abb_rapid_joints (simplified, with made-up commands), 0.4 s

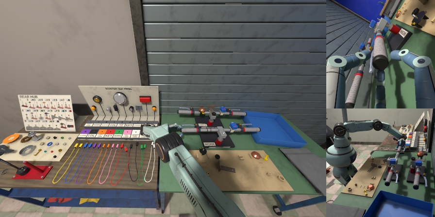R joints -27 79 45 -72 111 -45, 559 65 114, -1 -100 -4, 1 4 -100, 42, tips 0 -29 146, 25 15 146, -25 15 146. Torso joints 279. Base. Camera 57 207 740, 77 -2 -64, -3 -100 0
MoveAbsJ [-27.5,78.5,44.5,-71.8,111.3,-44.7], v10, fine, tool0;
g_MoveTo 42.5;
Set_thumb [0.0,-29.4,146.5];
Set_index [25.2,14.6,146.2];
Set_middle [-25.3,14.6,146.2];
Set_torso [279.0];
Set_base [0.0,0.0,0.0];

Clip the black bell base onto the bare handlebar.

MoveAbsJ [-27.6,78.6,44.5,-71.7,111.5,-44.7], v10, fine, tool0;
g_MoveTo 41.9;
Set_thumb [0.0,-28.7,146.6];
Set_index [25.4,14.8,146.2];
Set_middle [-24.9,14.5,146.2];
